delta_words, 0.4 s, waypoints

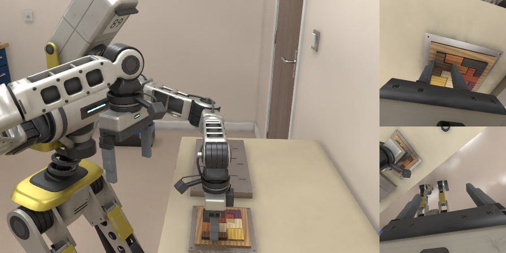R -122 347 659, 0 100 0, -46 0 -89, 110. L 62 585 755, 0 100 0, 7 0 100, 41. Base. Camera 620, 0 37 93, 100 0 0

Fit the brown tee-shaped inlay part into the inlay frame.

R right 0 L down 1 open 15 B500500500
